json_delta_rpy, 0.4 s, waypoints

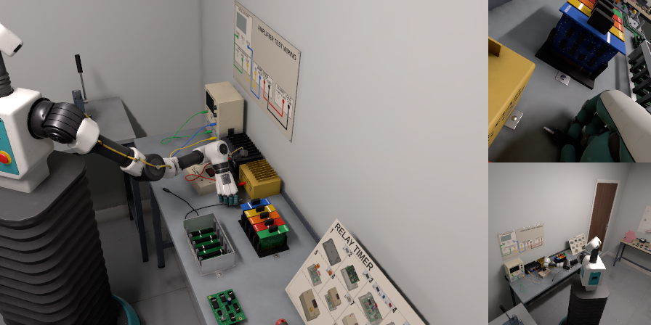R 362 -600 -6, 5 -8 -100, -83 -56 0, 1, tips 18 35 105, 19 57 107, 7 43 70, -10 41 62, -21 40 56. Base. Camera -991 -1008 1207, 79 21 -58, 28 -96 3

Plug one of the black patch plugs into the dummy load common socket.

{"arm": {"position": {"x": 10.6, "y": -2.4, "z": 14.3}, "rotation": {"roll": 5.7, "pitch": -7.2, "yaw": 1.6}, "grip": 0.00, "thumb": {"thumb_x": 0.9, "thumb_y": 6.1, "thumb_z": -2.2}, "index": {"index_x": 0.8, "index_y": -5.4, "index_z": -2.3}, "middle": {"middle_x": 0.0, "middle_y": 0.0, "middle_z": -4.1}, "ring": {"ring_x": 0.0, "ring_y": 0.0, "ring_z": -4.1}, "little": {"little_x": 0.2, "little_y": 0.2, "little_z": -2.9}}, "base": {"forward": 0.1, "left": 0.1, "turn_left": 0.0}}
